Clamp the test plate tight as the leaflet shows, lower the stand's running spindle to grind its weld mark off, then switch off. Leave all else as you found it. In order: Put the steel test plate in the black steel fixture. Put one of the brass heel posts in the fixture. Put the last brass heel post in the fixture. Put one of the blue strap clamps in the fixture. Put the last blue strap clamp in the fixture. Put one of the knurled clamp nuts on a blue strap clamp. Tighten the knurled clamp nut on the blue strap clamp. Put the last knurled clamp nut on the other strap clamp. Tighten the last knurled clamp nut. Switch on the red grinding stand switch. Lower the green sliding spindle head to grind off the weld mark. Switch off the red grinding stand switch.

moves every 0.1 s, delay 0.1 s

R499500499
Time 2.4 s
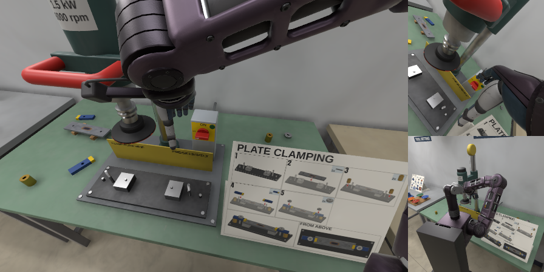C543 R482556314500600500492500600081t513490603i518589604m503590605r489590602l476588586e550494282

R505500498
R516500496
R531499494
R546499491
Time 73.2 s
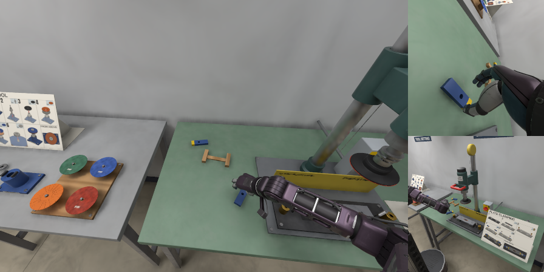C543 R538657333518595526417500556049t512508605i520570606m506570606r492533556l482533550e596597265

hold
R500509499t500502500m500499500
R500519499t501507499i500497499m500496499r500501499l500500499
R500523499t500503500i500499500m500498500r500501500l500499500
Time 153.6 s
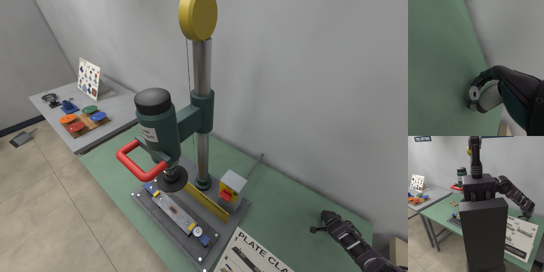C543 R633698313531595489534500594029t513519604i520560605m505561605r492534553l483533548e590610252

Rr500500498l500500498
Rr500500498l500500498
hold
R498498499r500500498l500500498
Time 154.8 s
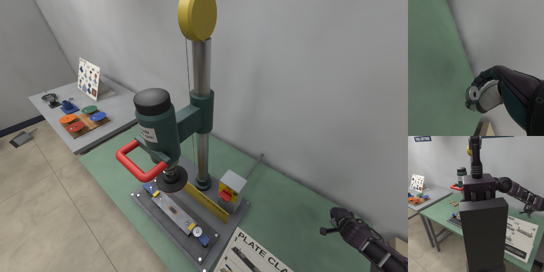C543 R631677309537593497529491595029t513518604i520559605m505560605r491535547l482534543e602597237

R476445487507493496500
R471447491505494497500
R470448491502495500500e503476471
R473448488499495501500e496485464
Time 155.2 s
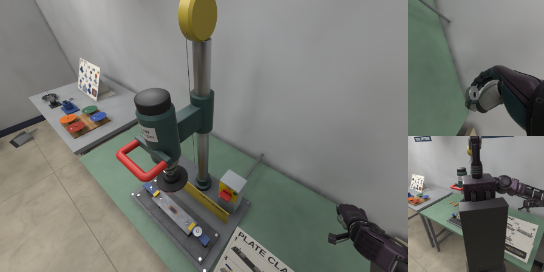C543 R621654304541591510520481596029t513518605i520559605m505560605r492536547l482535543e608582223

R478448481497496502500e491489461
R483447476495497503500e485496458
R487448471494498504500e478506458
R489450469494498504500e476510462
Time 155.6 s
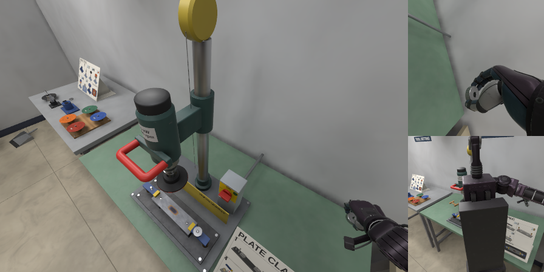C543 R612632296536593508515486598029t513518605i520559605m505560605r492536547l482535543e604577207

R492460473496499503500e478512472
R494472481498500501500e483512482
R497485491e490509491
R499495498
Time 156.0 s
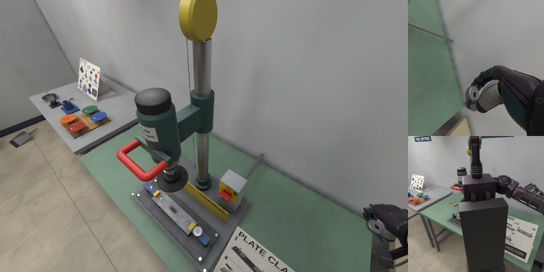C543 R609617286534594504514491599029t513518605i520559605m505560605r492536547l482535543e596582195

hold
hold
hold
hold
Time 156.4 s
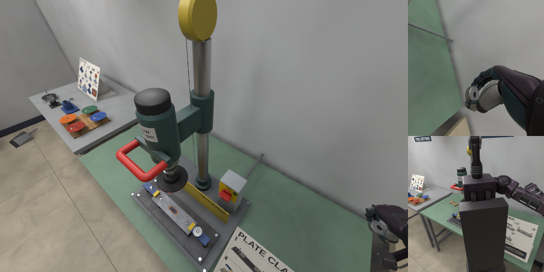C543 R609616285533594504514491599029t513518605i520559605m505560605r492536547l482535543e595583194

hold
R499500502
hold
hold
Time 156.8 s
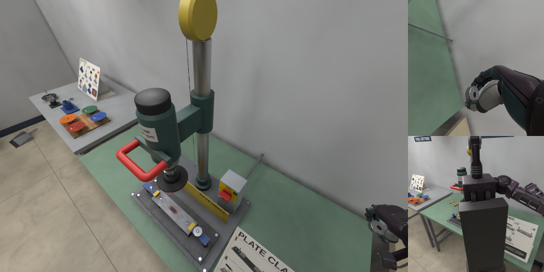C543 R609617285533594503514491599029t513518605i520559605m505560605r492536547l482535543e595583194

hold
hold
B501503498
B501508495
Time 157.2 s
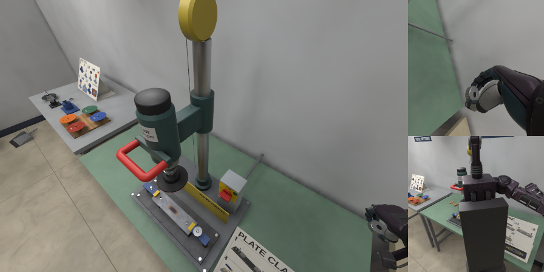C543 R609617285533594503514491599029t513518605i520559605m505560605r492536547l482535543e595583195

B502513492
B503519489
B505525485
R497500501 B506530482
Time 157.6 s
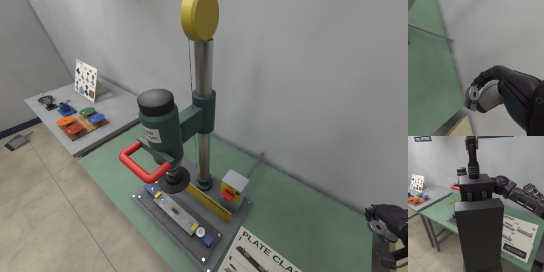C543 R609617285533594504514491599029t513518605i520559605m505560605r492536547l482535543e595583195

B507535479
B508539476
B509544473
B510548471
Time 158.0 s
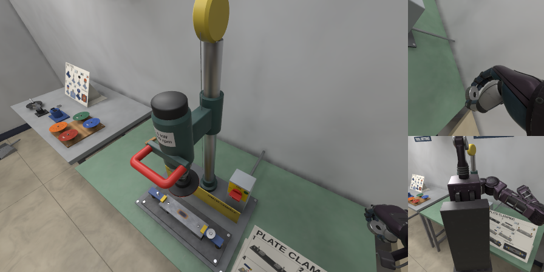C543 R609617285533594504514491599029t513518605i520559605m505560605r492536547l482535543e597583195

B511553468
B512556466
B512560464
Rt500515496m501491496r500501500 B513562462
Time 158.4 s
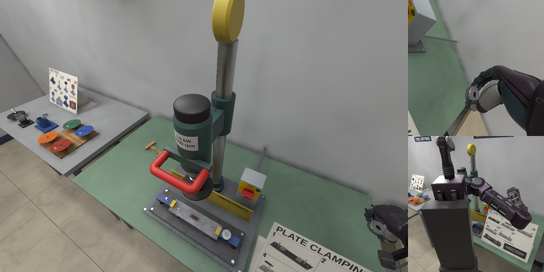C543 R609617285533594504514491599029t513518605i520559605m505560605r492536547l482535543e598583196

B514565460
B515567458
B515570457
B515572456
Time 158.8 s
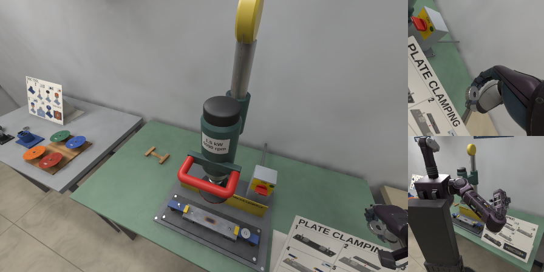C543 R609617286533594504514491599029t512518604i520559605m506560605r492536547l482535543e599583196

B516572456
B516573455
B516572456
B516573456
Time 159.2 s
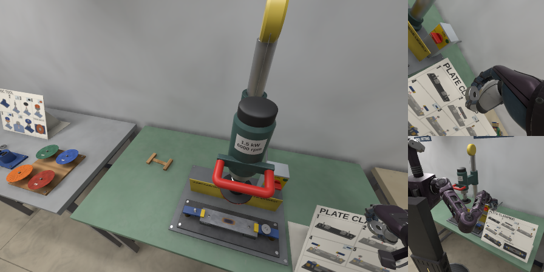C543 R609617286533594504514491599029t512518604i520558605m506560605r492536547l482535543e599583196

B516572456
B515571457
B515570457
B515568458
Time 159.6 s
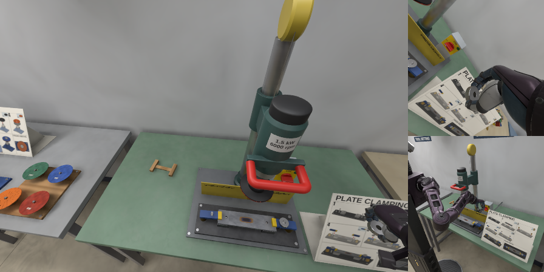C543 R609617286533594504514491599029t512518604i520558605m506560605r492536547l482535543e599583196

B514566460
B513563462
B513559464
B512556465
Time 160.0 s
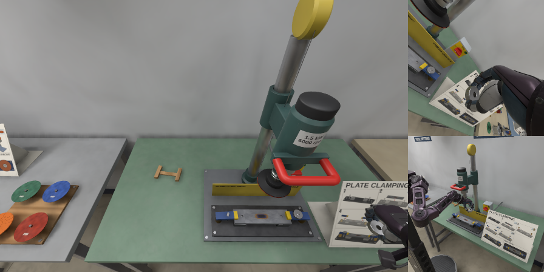C543 R610617286533594504514491599029t512518604i520558605m506560605r492536547l482535543e599583196

Rt501516497 B511552468
B510549470
B509544473
B507540476
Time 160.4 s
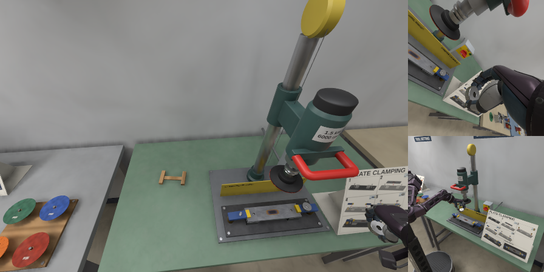C543 R610617285533594504514491599029t512518605i520558605m506560605r492536547l482535543e598583195

B506535479
B506530482
B505524485
B504519489
